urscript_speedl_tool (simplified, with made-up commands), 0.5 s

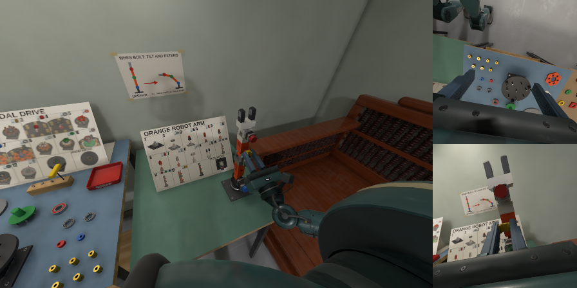R 116 344 377, -35 -31 89, 93 1 37, 20. L -456 243 -6, 0 100 0, -93 0 -37, 110. Base. Head -22 38. Camera 622, 0 62 79, 100 0 0

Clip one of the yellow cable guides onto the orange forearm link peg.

right: speedl(in_tool([-0.006, 0.008, 0.008, 0.01, 0.05, -0.01]), a=5)
right: rq_move(254)
left: speedl(in_tool([0.000, 0.000, 0.000, 0.00, 0.00, 0.00]), a=5)
left: rq_move(0)
set_base([0.000, 0.000, 0.000])
set_head([0.00, 0.00])
